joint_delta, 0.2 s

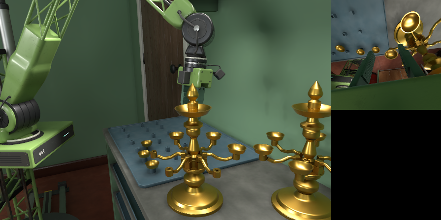R joints 14 32 102 -9 52 -42, 776 -208 959, -12 -9 -99, 56 -83 1, 58. Torso joints 538. Base. Camera 789 -944 1170, -11 96 -25, 99 10 -5

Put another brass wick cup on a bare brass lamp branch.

R482476569514446498500 B500500500
